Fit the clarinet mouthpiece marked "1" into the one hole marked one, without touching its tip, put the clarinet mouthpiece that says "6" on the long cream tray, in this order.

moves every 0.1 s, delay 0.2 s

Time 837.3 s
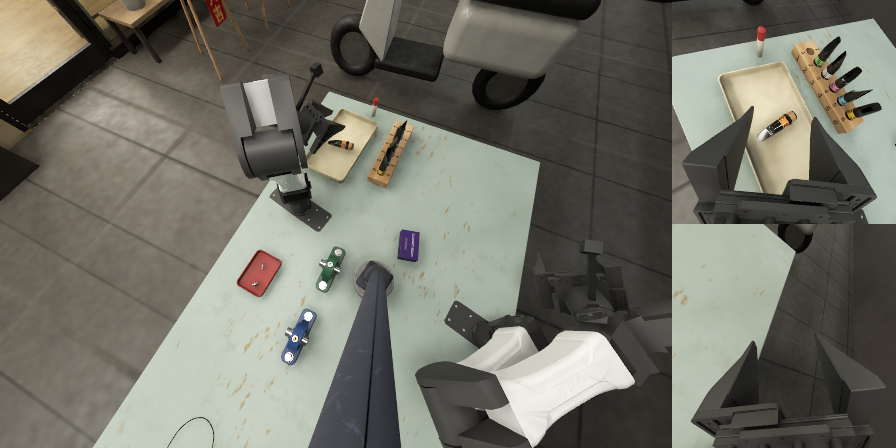C568 R628626286542560568583444499075 L500628386570565529544492411075

hold
L501500499501502501500
L503499498501505503496
L506497498503509507500
L509494498505513510500
L511494498507516511500
L512494498507518511495
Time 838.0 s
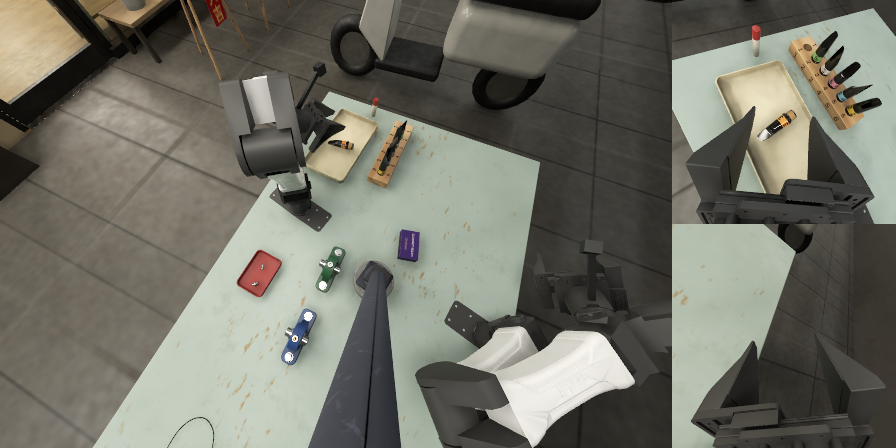C568 R628626286542560568583444499075 L501627386569568526538496408071

L513495497507518512500
L513495497507518512500
L513496498508518511500
L513497498508519511495
L513497498508519511500
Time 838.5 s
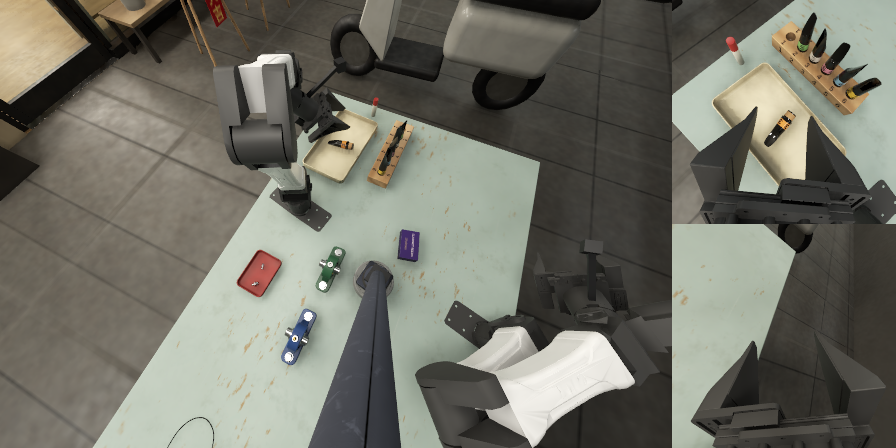C568 R628626286542560568583444499075 L507625384562576516513511401066

L514497498508519511500
L514497498508519510500
L514498498508519510495
L513498498508519510500
L513498498508519510500
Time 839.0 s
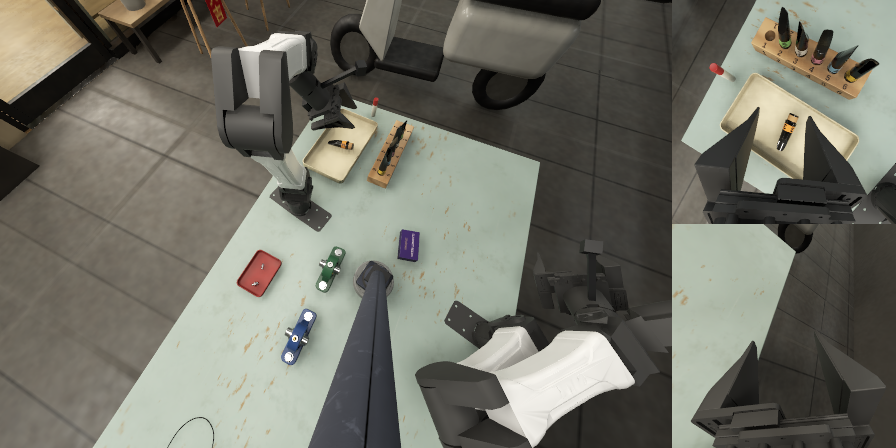C568 R628626286542560568583444499075 L512624384554584510483522404056

L513498498508519510500
L513499498508519509495
L513499498508519509500
L513500498508519509500
L514500499508519509500
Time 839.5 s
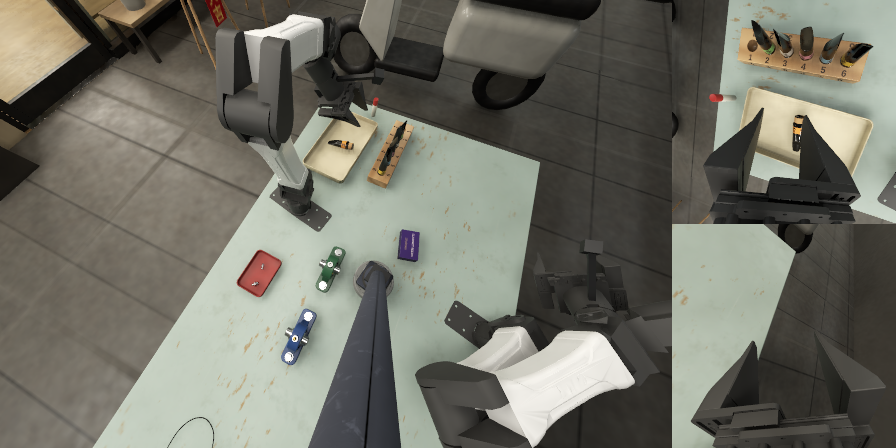C568 R628626286542560568583444499075 L519623383543590506451529418051

L514500499508520509495
L514500499508520509500
L513500499508520509500
L513500499508520509500
L513500499508519508500
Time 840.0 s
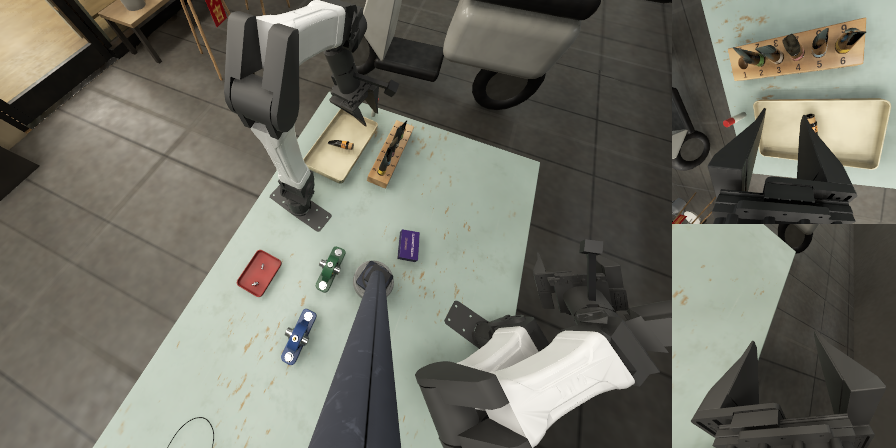C568 R628626286542560568583444499075 L524623382533594507428530437046

L513500499508519508500
L513500500508519508500
L513500500508520508500
L514501500508520508500
L514501499508520508500
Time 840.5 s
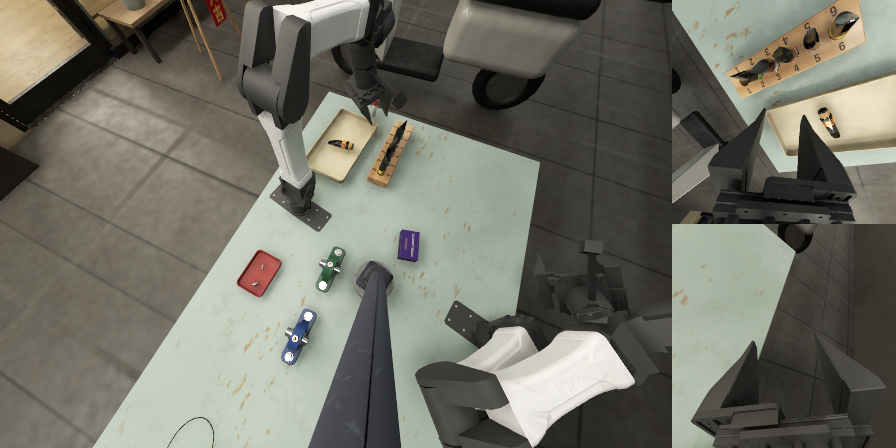C568 R628626286542560568583444499075 L530623382524597510410526464046

L514501499508519508500
L514500499509519508500
L514500499509520508500
L514500499508520508500
L515501500508520508500
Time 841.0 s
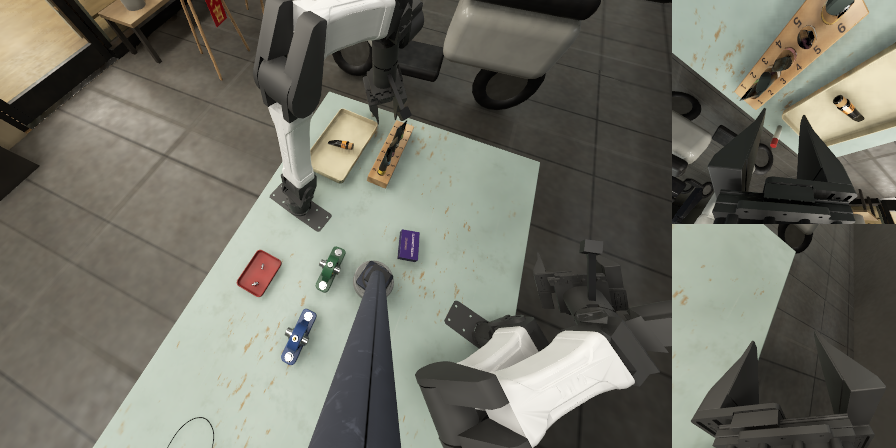C568 R628626286542560568583444499075 L536623382517597516402518495046

L515501500508519508500
L515501500508519508500
L515501500508519508500
L515501501508518507500
L513501500507515505500
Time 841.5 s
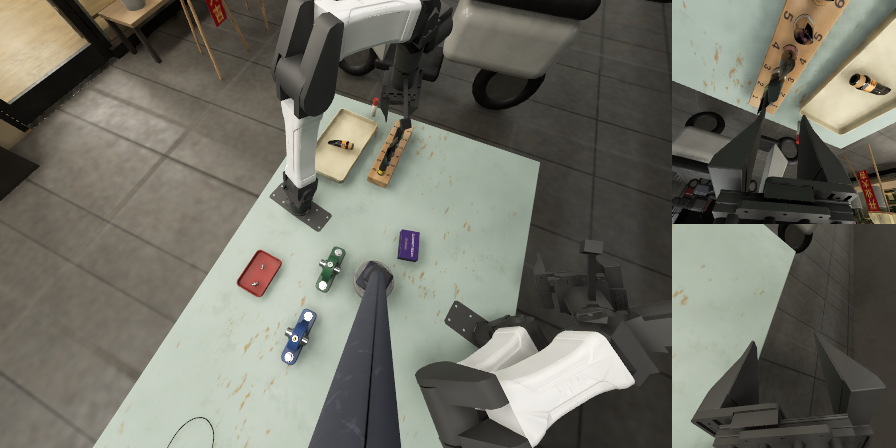C568 R628626286542560568583444499075 L542624381511596524403505525046

L509500500505510503500
L506500500503506502500
L504500501
hold
hold
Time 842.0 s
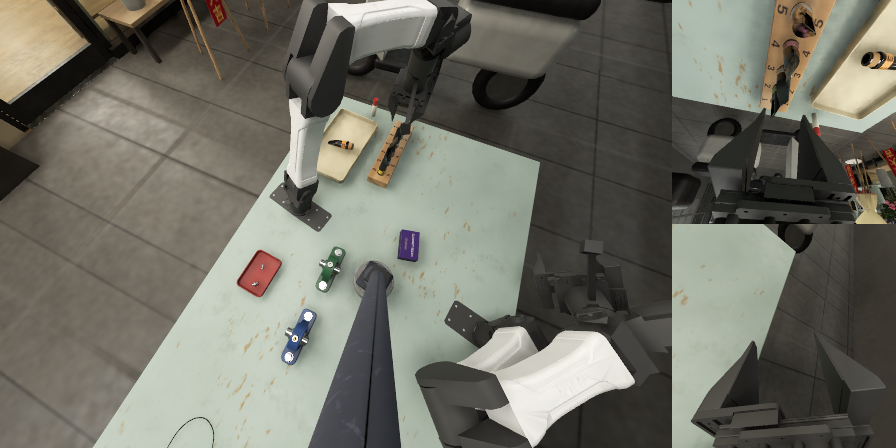C568 R628626286542560568583444499075 L546624381510595530409497541046

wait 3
L501510501500500499500
L501522501500499497500
L501537500499499498500
L500544500
L500539500
L500532500
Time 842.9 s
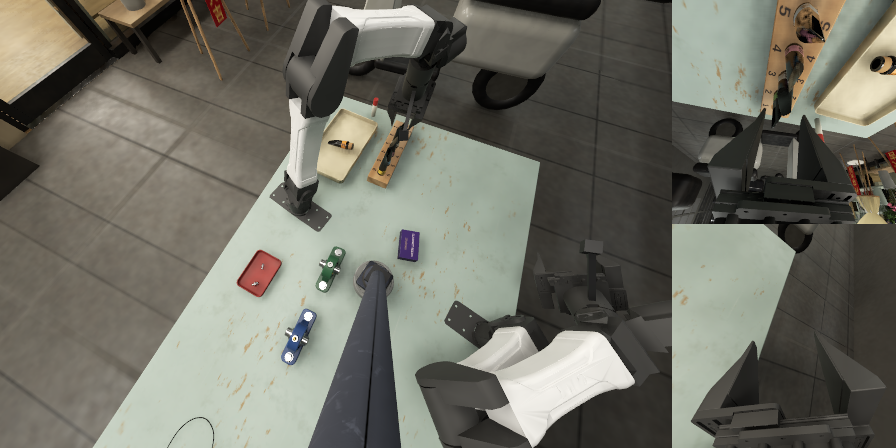C568 R628626285542560568583444499075 L546631382511595530409498540046

L500525500
L499519500
L498512500
L499507499
hold
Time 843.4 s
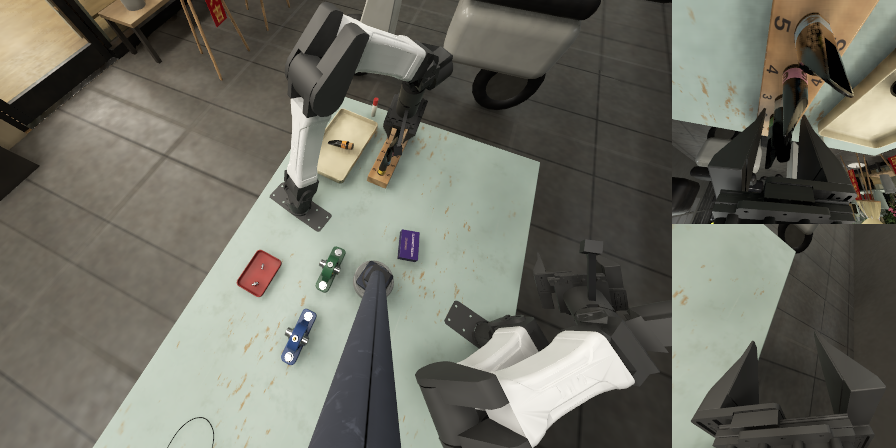C568 R628626286542560568583444499075 L547643382512595530408499540046

L499503500499500500473
hold
hold
L499503500
hold
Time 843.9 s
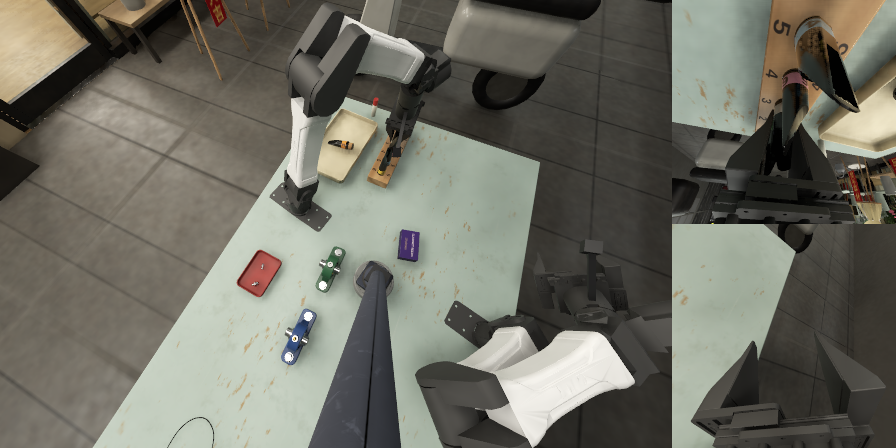C568 R628626286542560568583444499075 L547644382513595529408500540024

L499503500499499501493
L499503500499499501504
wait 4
L500494500500500500500
L500483499
L500468500500499499500
L499456500500499499500
L499447499
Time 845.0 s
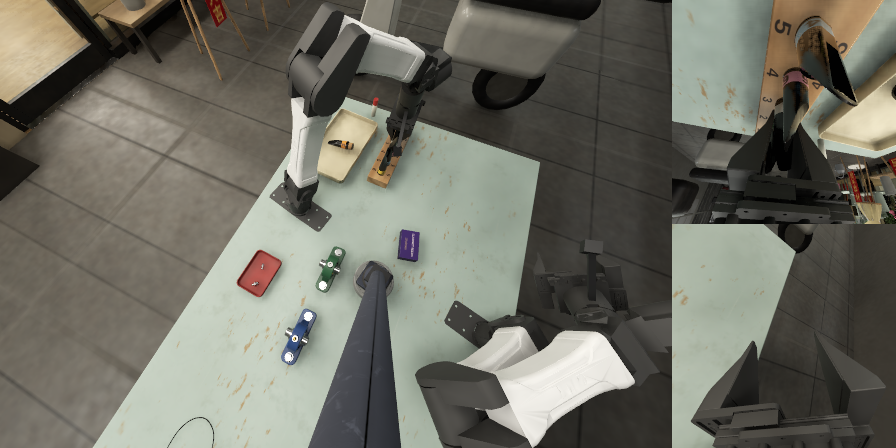C568 R628626286542560568583444499075 L547643381512595529409500540024

L500446500500500500500
L502453505
L506462512500501500500
L511477525
L516489536
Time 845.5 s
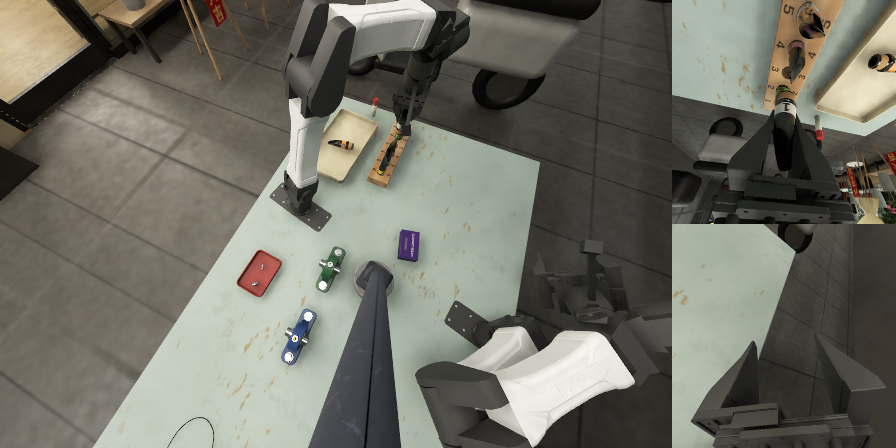C568 R628626286542560568583444499075 L547623382512595529408500540024

L518501539
L518509536500500500500
L512522525
L506533514500500500500
L502541506
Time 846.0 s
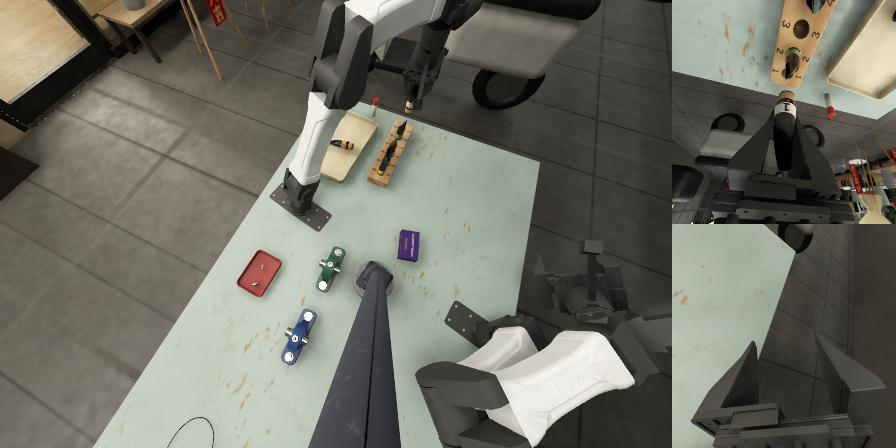C568 R628626286542560568583444499075 L554618395513595530409500541024

L500546502
L498538500
L498524501
L500510501
hold
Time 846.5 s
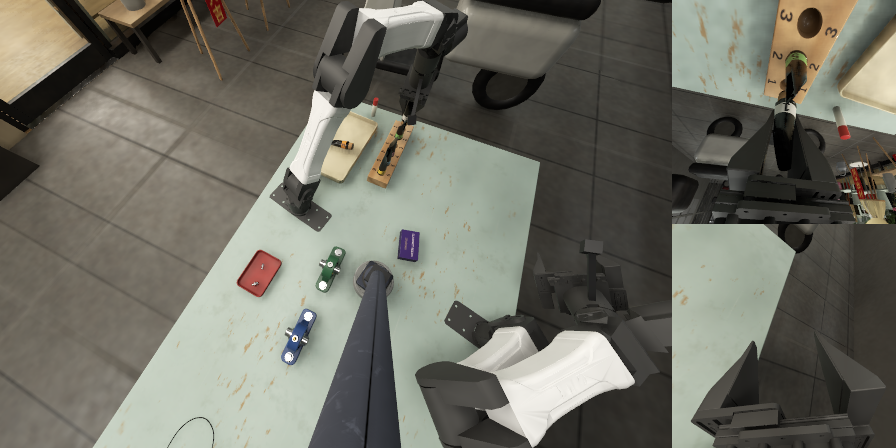C568 R628626286542560568583444499075 L555637399512595529408499540024

L500498501
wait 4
L501497500
L502498498
L502499498501500499500
L502502499
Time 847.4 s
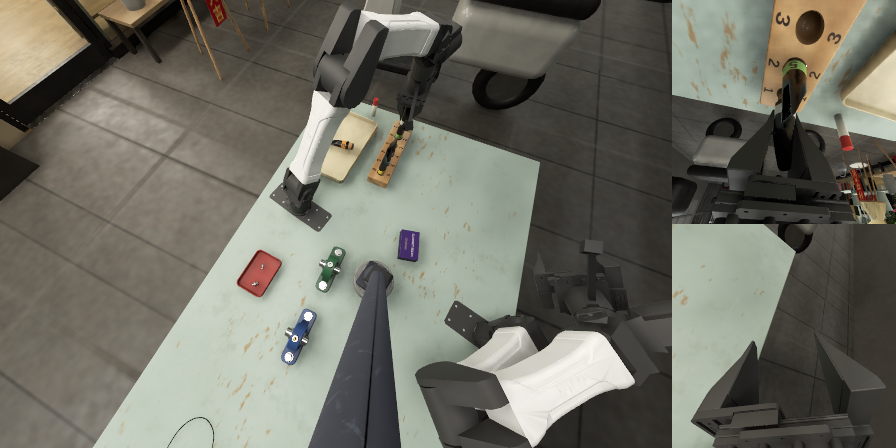C568 R628626286542560568583444499075 L555639399512595529409499540024

L502503499
L501504499501500500500
L500505499
L500506500500500500500
L501506500
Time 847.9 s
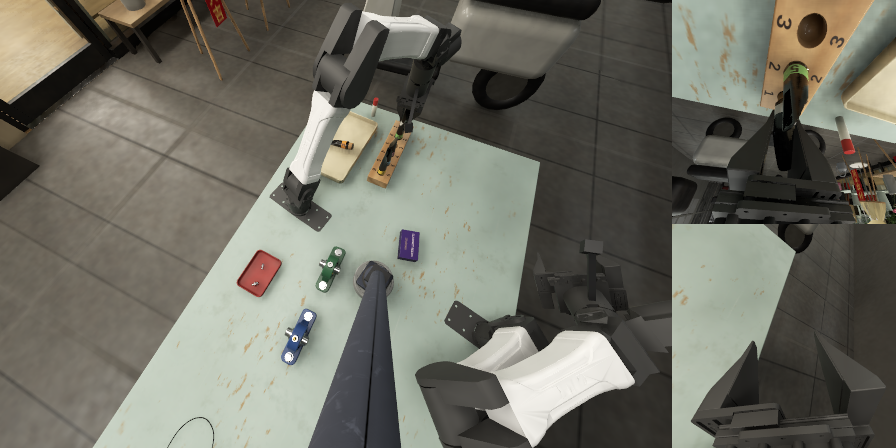C568 R628626285542560568583444499075 L555641398512595530409499540024

L502507499
L501508500
L501509499
L500508499
hold
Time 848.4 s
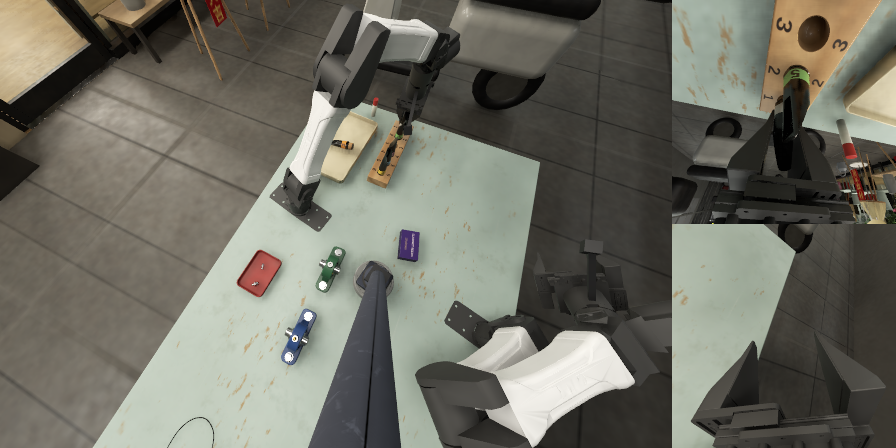C568 R628626286542560568583444499075 L555643398512595530409499540024

hold
L501504499500500500510
hold
hold
L501502499
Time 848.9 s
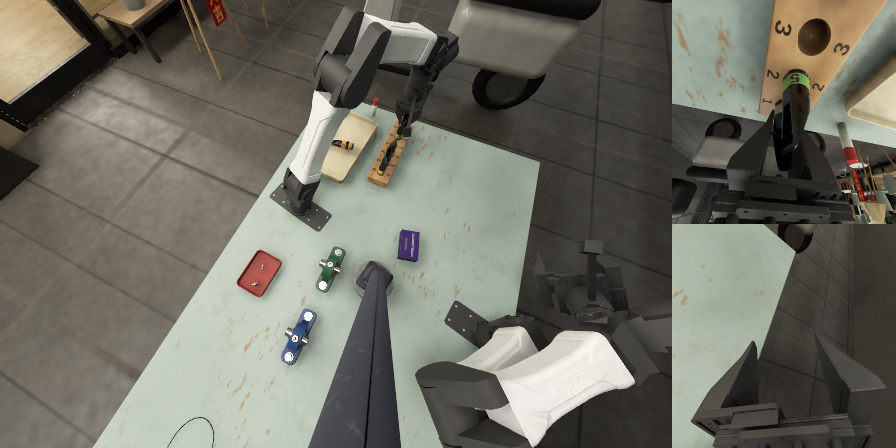C568 R628626286542560568583444499075 L555644398512595530409499540034

L501502499500500500512
hold
L500499500
L500484500
L500467499
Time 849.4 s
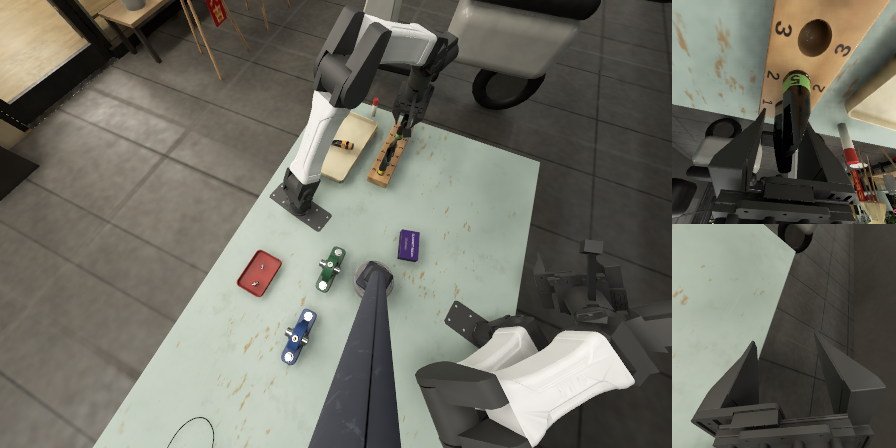C568 R628626286542560568583444499075 L555644398512595530409499540046

L500456497
L497454492
L491461484502501499500
L487470476
L484480468504503498500
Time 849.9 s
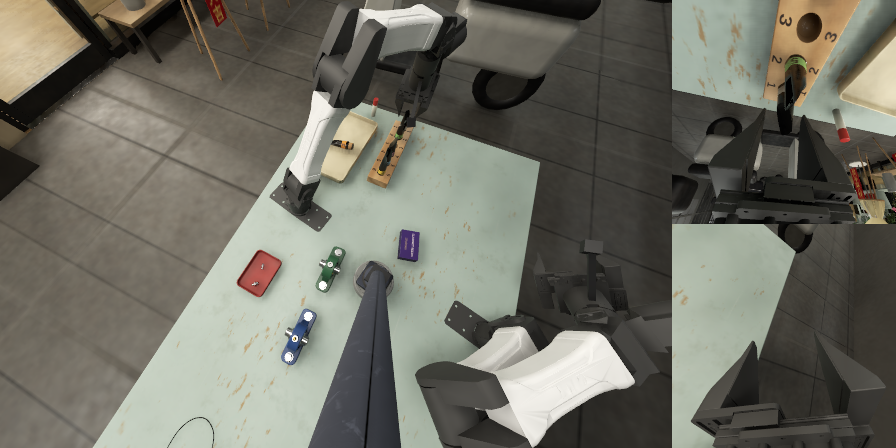C568 R628626286542560568583444499075 L554631397512595530409499541046

L481489462505503498500
L478497456506504497500
L479500455506504497500
L482502463505503498500
L488502475
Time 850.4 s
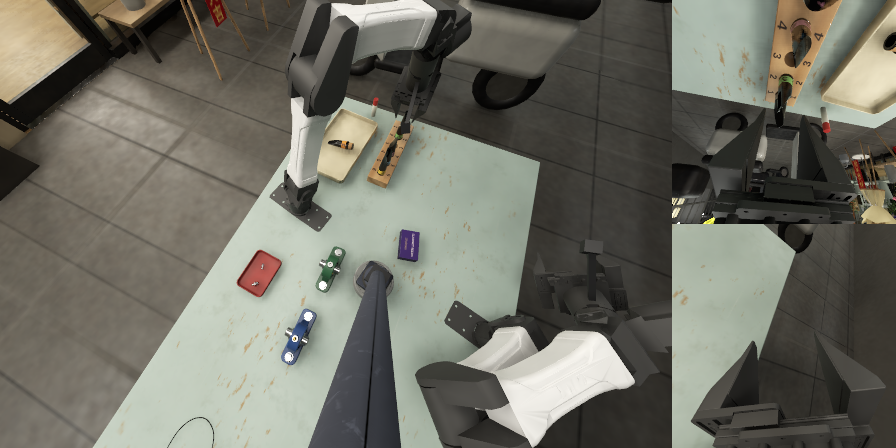C568 R628626286542560568583444499075 L547625381517592535411499545046

L493501486502501499500
hold
hold
hold
hold
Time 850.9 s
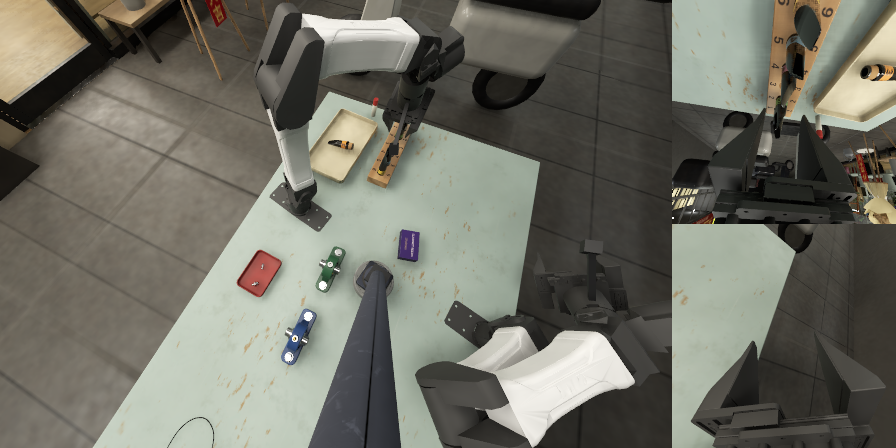C568 R628626286542560568583444499075 L543626373519591538412499547046

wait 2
L498516502501499500500
L497532504500498501500
L497542502500498501500
L499541502
L500534502
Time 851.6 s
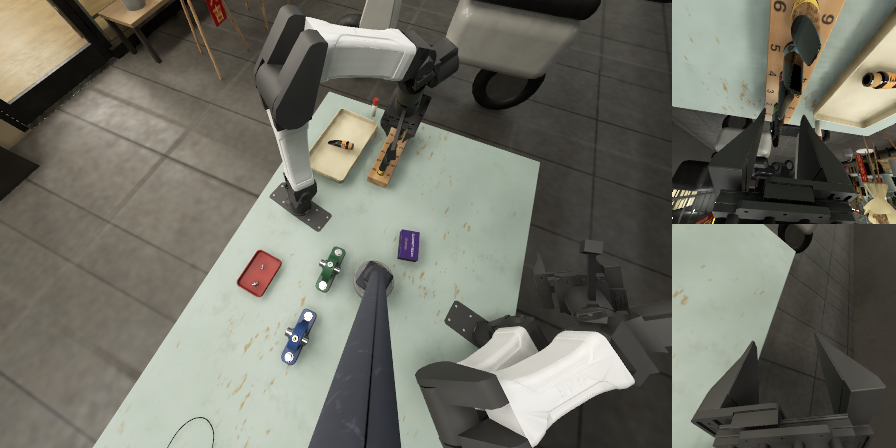C568 R628626286542560568583444499075 L543634373518591538411498546046

L499526502
L498516501
hold
hold
L499503501500500501473
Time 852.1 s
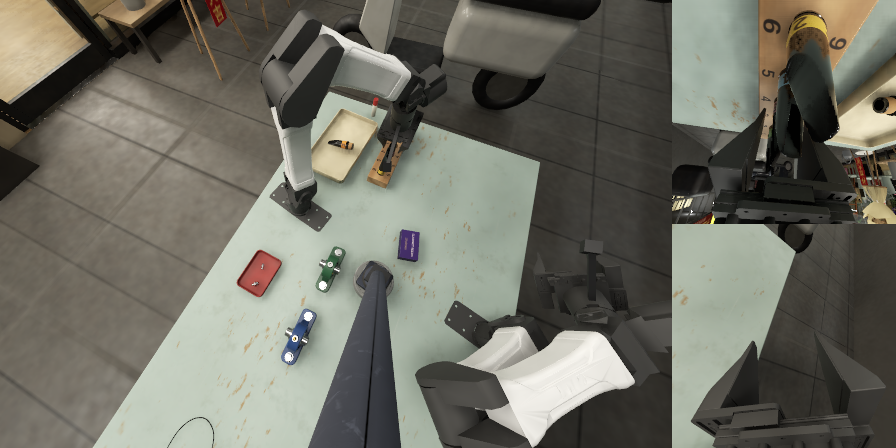C568 R628626286542560568583444499075 L543643374518591538411498546046

hold
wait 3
L498503501500499501495
hold
hold
L498494501500500500500
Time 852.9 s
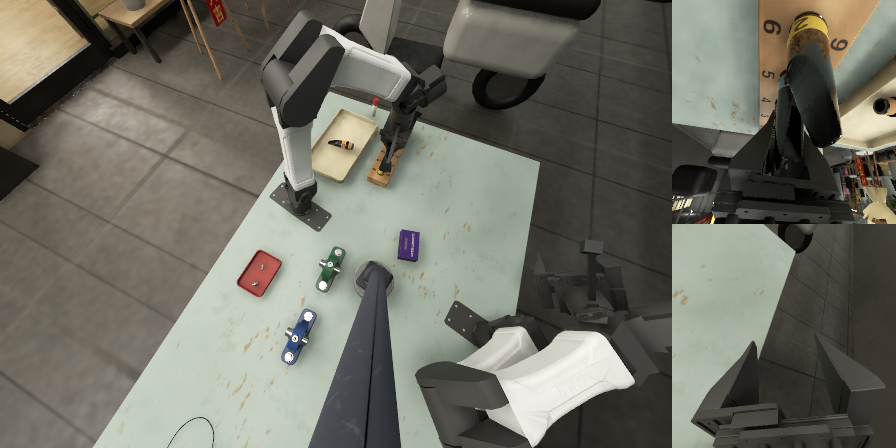C568 R628626286542560568583444499075 L543643374518591538411498546023

L498484501
L498468500501499500500
L498455500
L498445501
L498443501
L497450503500501500500
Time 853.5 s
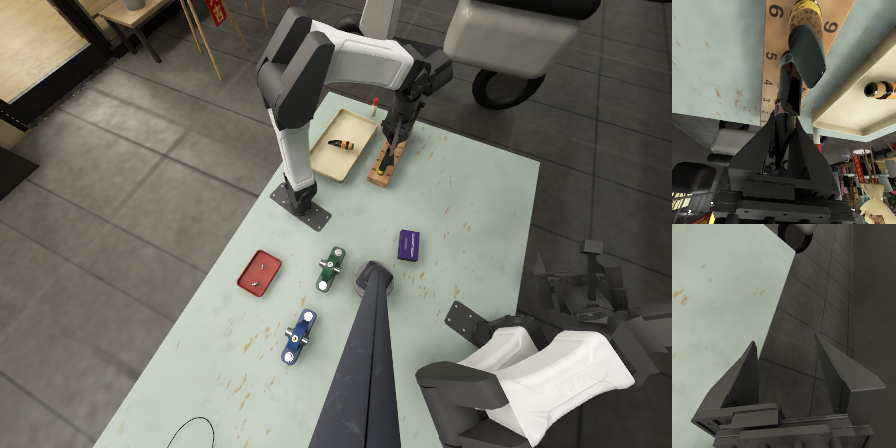C568 R628626286542560568583444499075 L542631374517591539411498545023

L493462508500502500500
L486477519500503499500
L479490529500504499500
L473499538500505500500
L470505543501506499500
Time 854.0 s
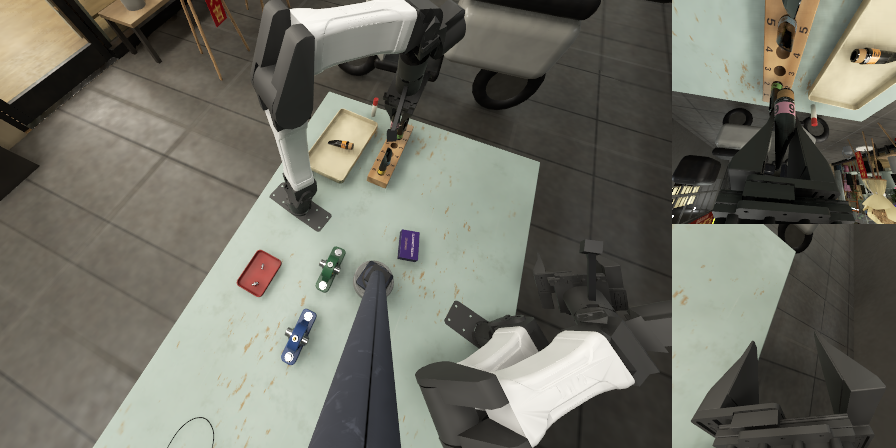C568 R628626285542560568583444499075 L539618378518591538412498547023

L469514542501506500500
L471521536500506500500
L476527529500506500500
L481533524500505500500
L485541519499505501500
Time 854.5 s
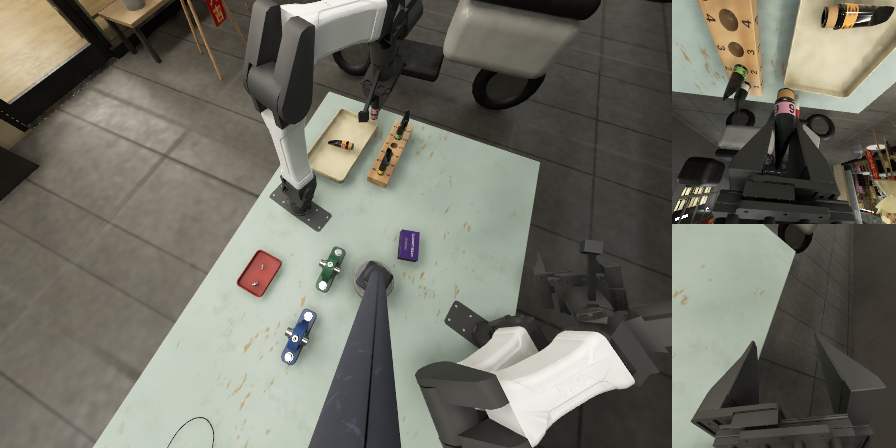C568 R628626286542560568583444499075 L526624396522591536417498555023

L489545515499505501500
L493538510500504500500
L495527505
L498514503
hold
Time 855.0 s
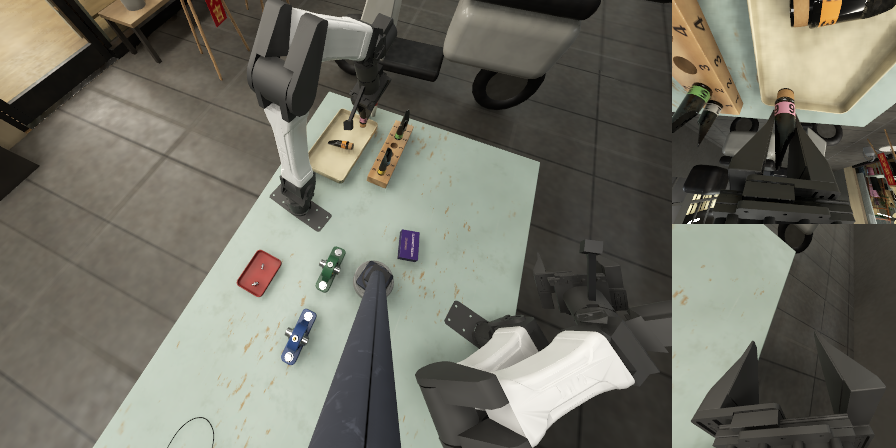C568 R628626285542560568583444499075 L522639401523591534420497560023

hold
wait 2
L498505500
L498507500499501501500
L498508500
L499508501
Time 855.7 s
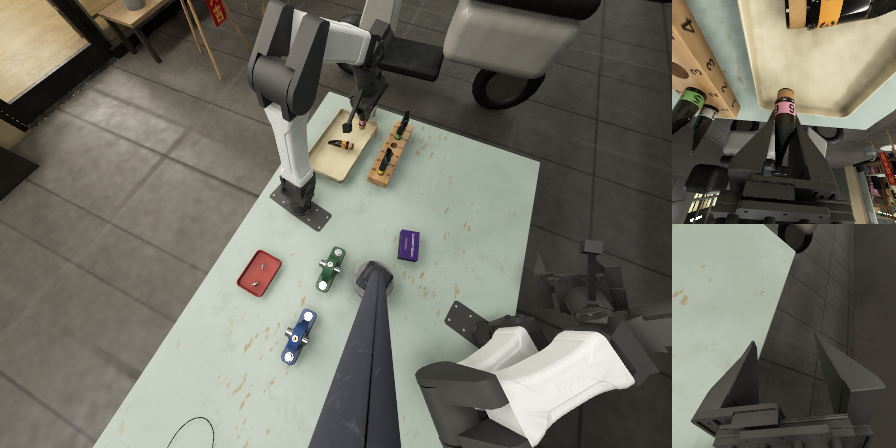C568 R628626286542560568583444499075 L521641402524591535420497560023

L500508501
L500508501
L500508501
L500508500
L500508500
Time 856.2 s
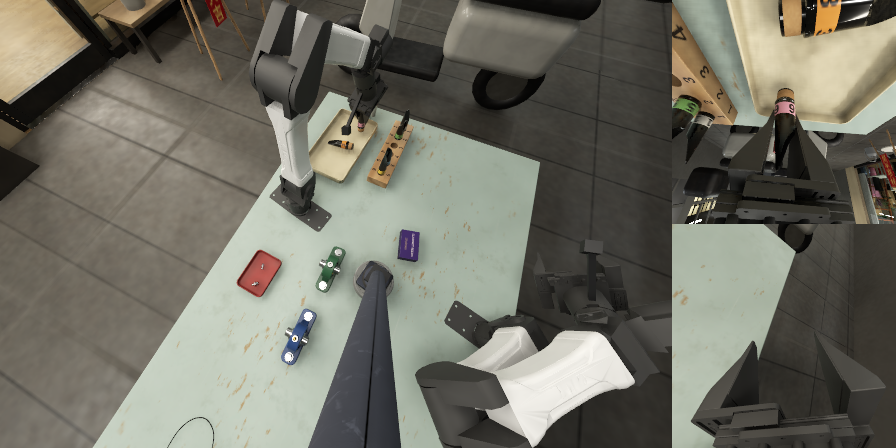C568 R628626286542560568583444499075 L521644402523591534421497561023

L499508500
L500508500
L500508500
L499500500
hold
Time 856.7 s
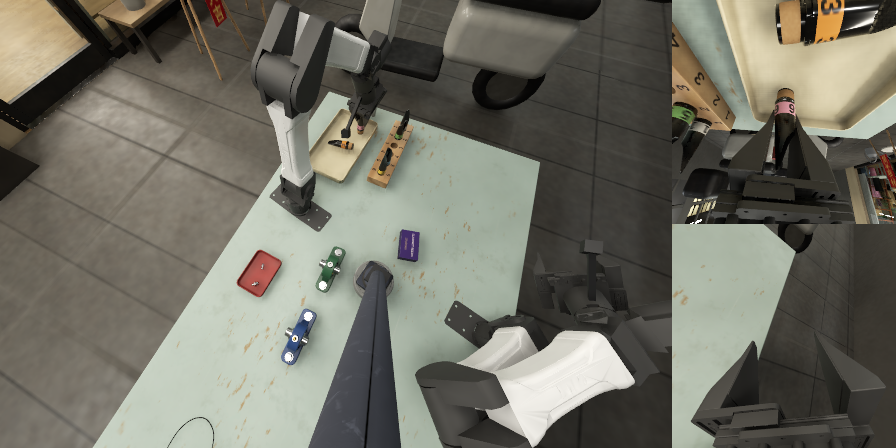C568 R628626286542560568583444499075 L521646402523591535421497561023

hold
L499501498
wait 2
L499502499499500500514
L499502499499500500534
L499502499
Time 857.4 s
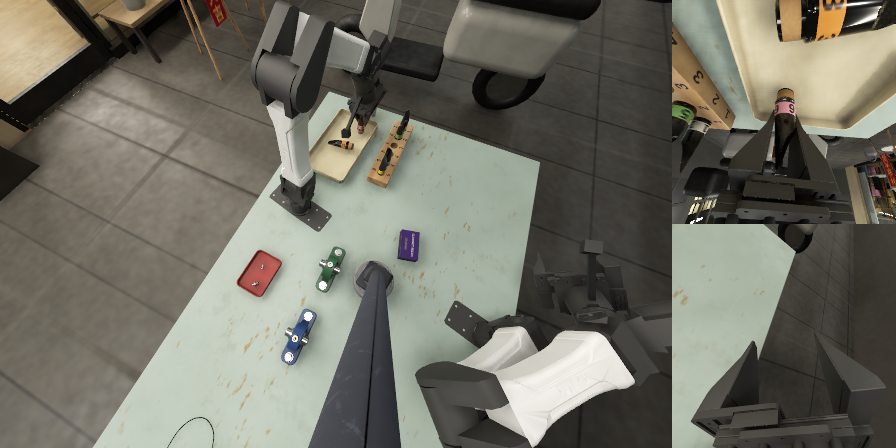C568 R628626286542560568583444499075 L521646403523591535421497561036

L499502499500501501500
hold
L498500500499500500505
L498488500500500500500
L499474500500500500509
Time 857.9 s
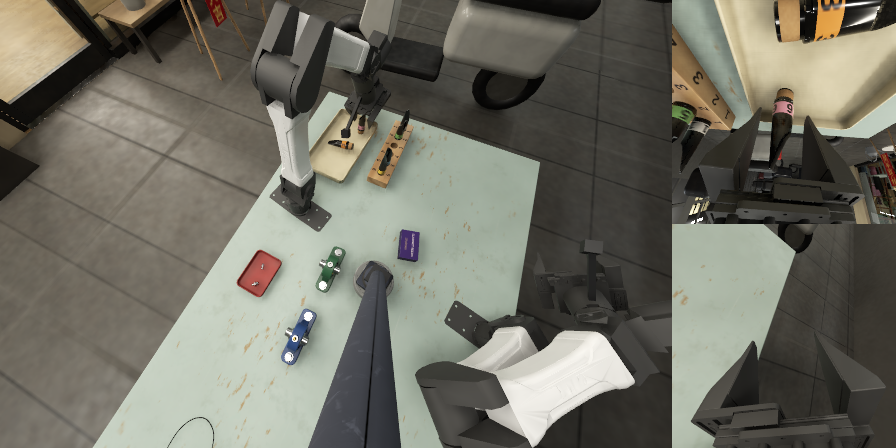C568 R628626286542560568583444499075 L521646403523591535421497561062

L500457501501500499500
L500447500502500498505
L497445496504500497500
L494449490505500497500
L490456484504500496500
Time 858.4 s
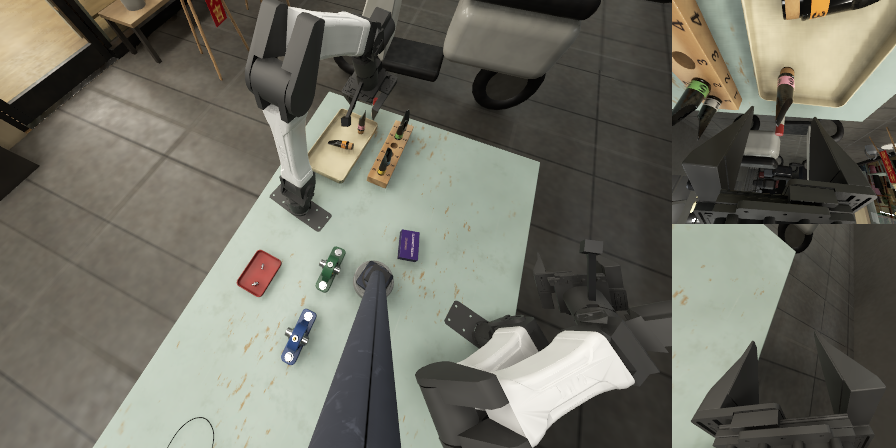C568 R628626286542560568583444499075 L520630402524590536421497561075

L487464482504500496500
L490473484
L492481489503500498500
L495490494
hold
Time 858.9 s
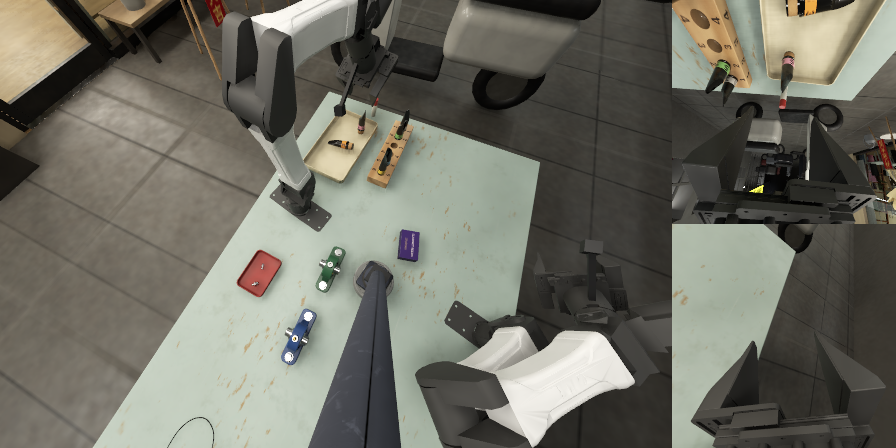C568 R628626286542560568583444499075 L517616396528587541421497561075

hold
hold
hold
hold
hold
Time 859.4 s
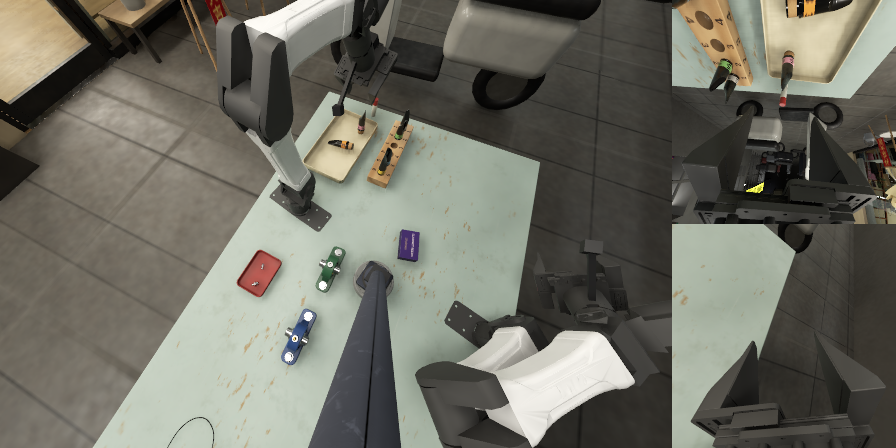C568 R628626286542560568583444499075 L516615395529586542421497561075

hold
hold
hold
hold
hold
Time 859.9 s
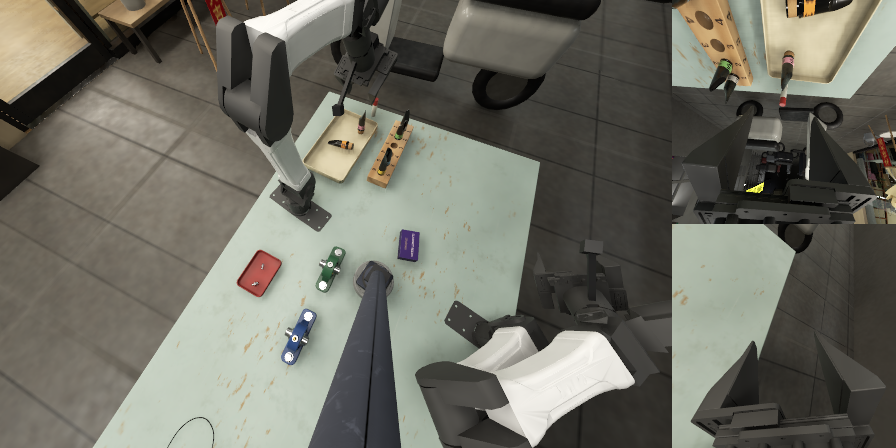C568 R628626286542560568583444499075 L516615395529586542421497561075

done
